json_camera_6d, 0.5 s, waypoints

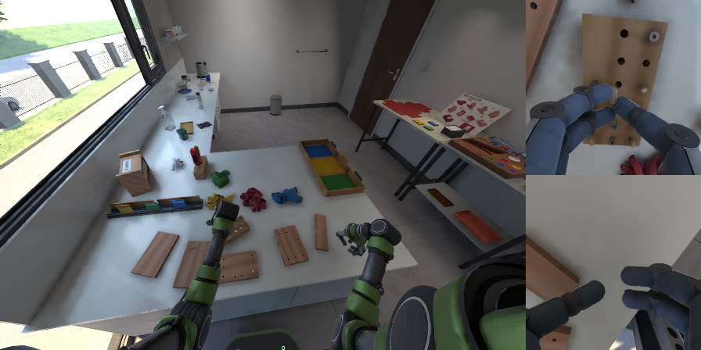R 393 337 815, 1 75 67, 66 49 -57, 14, tips 0 -16 130, 12 15 130, -12 14 130. L -177 257 879, 0 70 71, -56 -59 58, 0, tips 0 8 145, 12 -9 147, -12 -5 145. Base. Head -6 43. Camera 1710, 0 -73 -69
{"right": {"position": [0.393, 0.337, 0.815], "rotation": [0.752, -0.446, 0.485, 0.659, 0.495, -0.567], "gripper": 0.014, "thumb": [0.000, -0.016, 0.130], "index": [0.012, 0.015, 0.130], "middle": [-0.012, 0.014, 0.130]}, "left": {"position": [-0.177, 0.257, 0.879], "rotation": [-0.828, 0.399, -0.394, -0.561, -0.588, 0.583], "gripper": 0.000, "thumb": [0.000, 0.008, 0.145], "index": [0.012, -0.009, 0.147], "middle": [-0.012, -0.005, 0.145]}, "base": [0.000, 0.000, 0.000], "head": [-0.103, 0.756]}

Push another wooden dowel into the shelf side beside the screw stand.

{"right": {"position": [0.393, 0.337, 0.815], "rotation": [0.752, -0.446, 0.485, 0.659, 0.495, -0.567], "gripper": 0.014, "thumb": [0.000, -0.016, 0.129], "index": [0.012, 0.015, 0.131], "middle": [-0.012, 0.014, 0.130]}, "left": {"position": [-0.126, 0.383, 0.748], "rotation": [-0.827, 0.372, -0.421, -0.561, -0.530, 0.635], "gripper": 0.000, "thumb": [0.000, 0.005, 0.144], "index": [0.012, -0.001, 0.143], "middle": [-0.012, -0.004, 0.145]}, "base": [0.000, 0.000, 0.000], "head": [-0.103, 0.756]}
